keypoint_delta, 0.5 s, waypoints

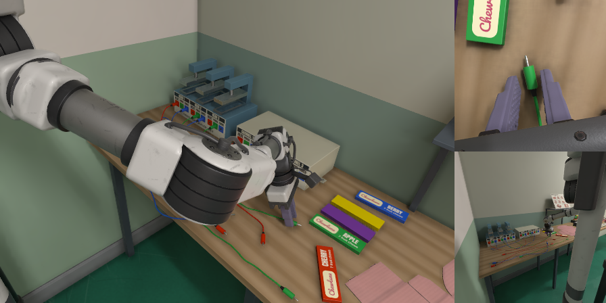R 202 610 582, 33 94 -14, -39 0 -92, 23. Base. Camera 631, 4 58 82, 100 -6 0

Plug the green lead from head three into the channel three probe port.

R499503501493499477511499519 B500500500
